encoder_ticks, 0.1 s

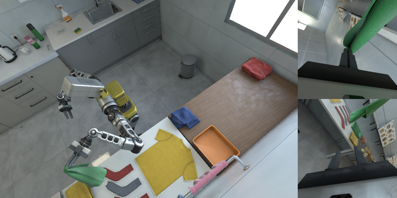R joints 72 68 -75 116 -41 43 -136, 406 -104 238, 10 92 -37, 33 32 89, 41. L joints 66 98 -16 132 47 -76 78, 378 442 553, 89 45 4, -40 84 -36, 3. Torso joints 375. Base. Camera -34 820 1345, -18 -48 -86, -82 56 -14
2865,2824,1192,3363,1585,2538,498,41,2804,3161,1862,3555,2581,1178,2940,3,375,0,0,2048

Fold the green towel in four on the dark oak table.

2860,2854,1181,3377,1591,2504,570,41,2787,3065,1889,3541,2562,1170,2917,2,375,0,0,2048
